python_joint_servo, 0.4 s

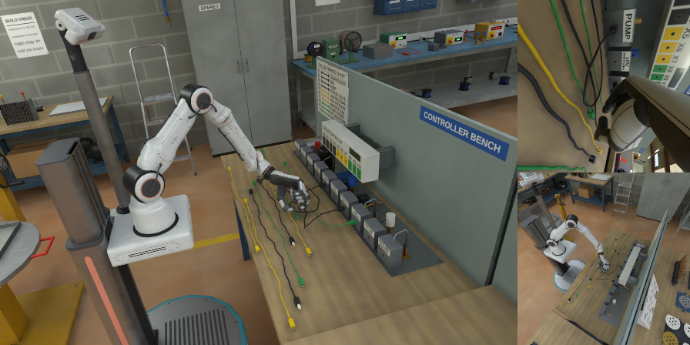R joints -27 43 109 110 -66 -78, 629 37 36, -3 -77 -64, 100 -3 0, 0, tips 25 50 152, 26 83 154, 9 62 102, -14 58 91, -30 56 82. Torso joints 546. Base. Camera 278 -1170 912, 15 87 -47, 97 -22 -11
arm.servo_j([-0.471, 0.755, 1.909, 1.921, -1.150, -1.360])
arm.gripper.move(0.000)
arm.move_thumb(0.025, 0.050, 0.152)
arm.move_index(0.026, 0.083, 0.154)
arm.move_middle(0.009, 0.062, 0.102)
arm.move_ring(-0.014, 0.058, 0.091)
arm.move_little(-0.030, 0.056, 0.082)
torso.move(0.546)
base.move(0.000, 0.000, 0.000)

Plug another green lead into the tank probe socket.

arm.servo_j([-0.476, 0.825, 1.883, 1.897, -1.168, -1.313])
arm.gripper.move(0.006)
arm.move_thumb(0.025, 0.046, 0.155)
arm.move_index(0.025, 0.087, 0.157)
arm.move_middle(0.009, 0.062, 0.105)
arm.move_ring(-0.014, 0.057, 0.094)
arm.move_little(-0.030, 0.056, 0.085)
